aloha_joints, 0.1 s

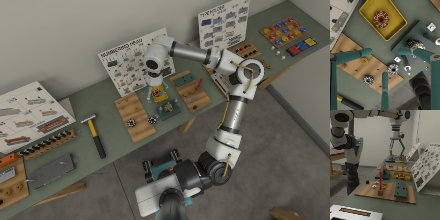R joints 128 41 -106 98 -64 87 37, 513 -95 143, -1 10 -100, -95 -30 -2, 63, tips 0 -38 199, 33 19 200, -33 19 199. Torso joints 251. Camera 143 -26 868, 34 -12 -93, -35 -94 0
[2.232, 0.708, -1.849, 1.706, -1.111, 1.525, 0.638, 0.36, 0.000, -0.038, 0.199, 0.033, 0.019, 0.200, -0.033, 0.019, 0.199, 0.251]

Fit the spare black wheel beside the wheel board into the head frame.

[2.253, 0.751, -1.845, 1.882, -1.052, 1.426, 0.929, 0.36, 0.000, -0.039, 0.199, 0.033, 0.020, 0.200, -0.033, 0.019, 0.199, 0.251]
